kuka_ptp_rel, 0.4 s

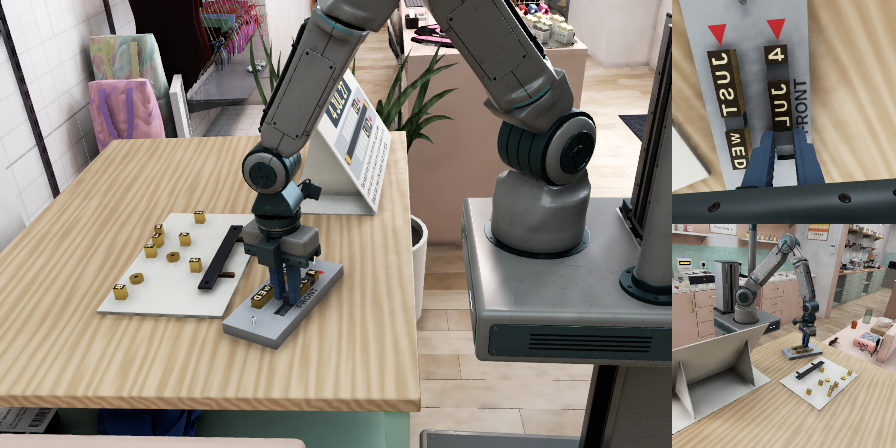R joints -37 32 -25 123 27 30 103, 458 117 43, 0 1 -100, -93 37 0, 17. Torso joints 559. Base. Camera 253 916 629, 13 -86 -49, -99 -11 -6

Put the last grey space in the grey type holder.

PTP_REL {A1 0.57, A2 0.57, A3 0.57, A4 0.18, A5 0.54, A6 -0.79, A7 -0.61}
GRIP(9.9)
